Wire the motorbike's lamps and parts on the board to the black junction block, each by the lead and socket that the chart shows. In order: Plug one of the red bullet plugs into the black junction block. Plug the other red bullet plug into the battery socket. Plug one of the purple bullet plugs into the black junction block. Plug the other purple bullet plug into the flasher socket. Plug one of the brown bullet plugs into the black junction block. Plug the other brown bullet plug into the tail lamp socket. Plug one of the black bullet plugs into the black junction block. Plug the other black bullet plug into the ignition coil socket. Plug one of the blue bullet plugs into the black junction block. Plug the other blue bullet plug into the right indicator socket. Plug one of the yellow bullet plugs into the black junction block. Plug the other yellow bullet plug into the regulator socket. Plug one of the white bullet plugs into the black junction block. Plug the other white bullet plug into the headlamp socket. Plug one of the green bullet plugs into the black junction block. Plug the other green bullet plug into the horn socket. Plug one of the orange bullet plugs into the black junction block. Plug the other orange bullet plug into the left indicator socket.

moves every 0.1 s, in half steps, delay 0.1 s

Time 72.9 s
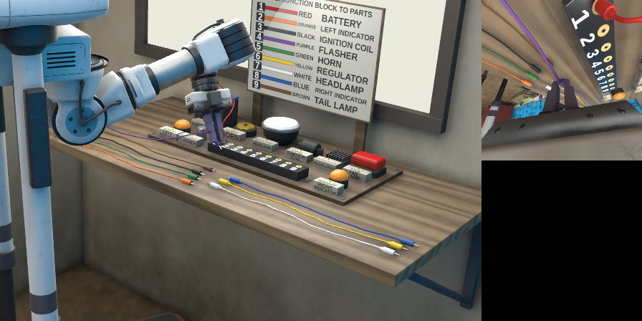C521 R493661703523588459587500549010e498584643

R503474484525528512500
R506476487526528511500e531512430
R509480492527528509500e530520434
R511484497527528509500e522514438
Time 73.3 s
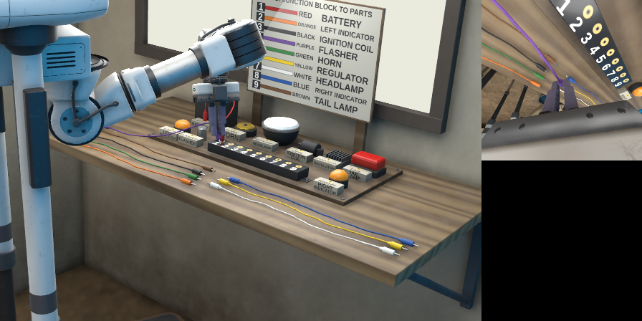C521 R493655700509596473595500531010e503583629

R516488503527528507500
R517492507528528505500
R520496511528528503500
R522498516529528501500
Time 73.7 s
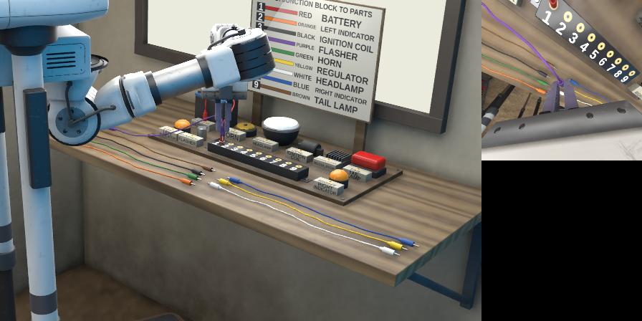C521 R496653700501600491599500511010e507585617

R524498518527528500500
R521500519528528499500e505502459
R522502518528528497500
R522502516529528495500
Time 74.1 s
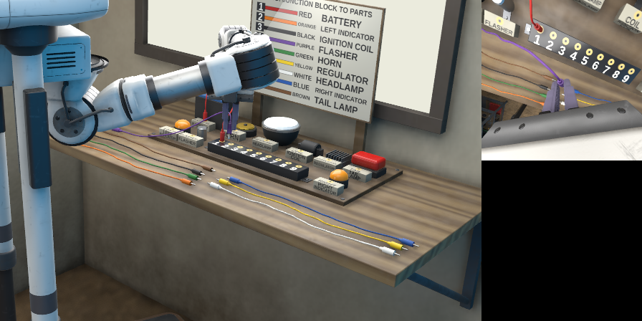C521 R500652704501599511600500491010e509587608

R520502517529526495500
R520502517527526494500
R520502517526528492500
R518502516526528490500
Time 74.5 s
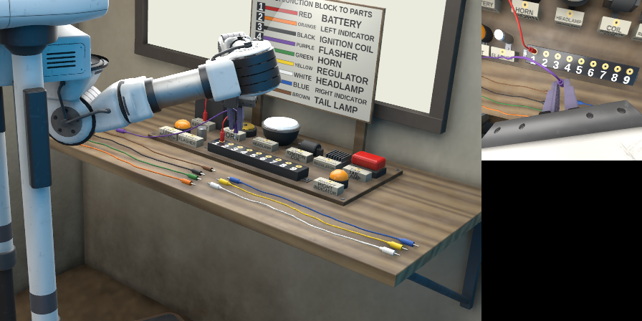C521 R505653707509595529596500472010e510588601

R518502516526528490500e497492484
R518502516527528488500
R517502518525528487500
R515506518523528487500
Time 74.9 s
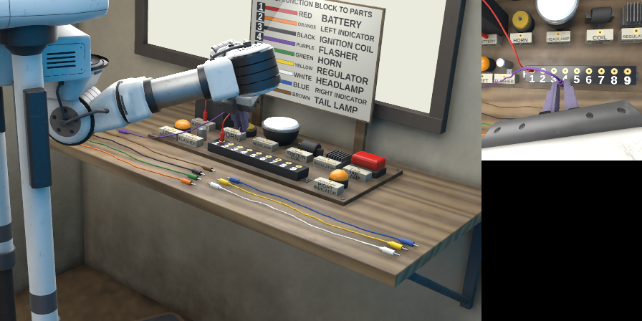C521 R508653710523587543589500453010e509586598

R517516520521524486500
R519528521517522487500
R515536519511514491500
R512534514e506524521
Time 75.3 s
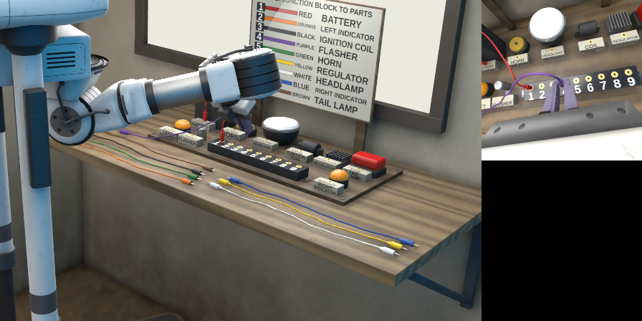C521 R512656714539577550579500439010e510590600

R506522506
R501508503
hold
hold
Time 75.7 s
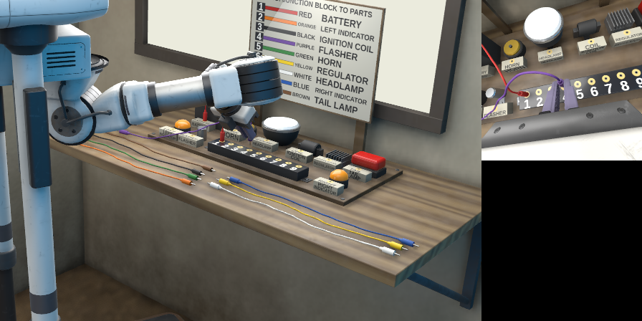C521 R513661716542575551577500437010e511593603

hold
hold
R503504499
R503510499
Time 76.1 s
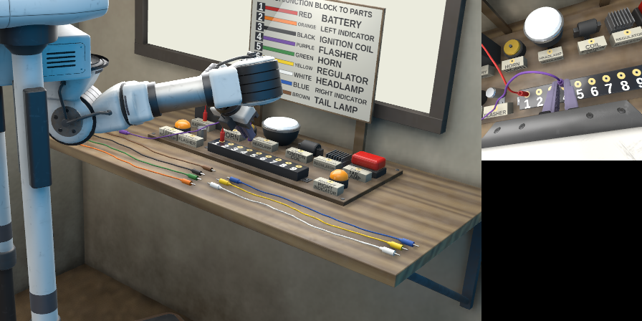C521 R513661716542575551577500437010e511593603

R501512498
R498512499
R500512500
R500512500
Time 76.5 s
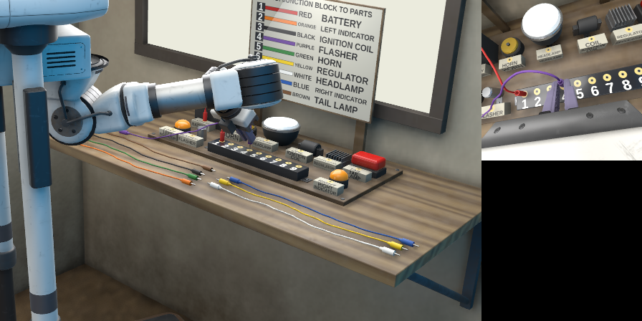C521 R513663716542575551577500437010e511595603

R500512500
R500512500
R502514501
R502516501
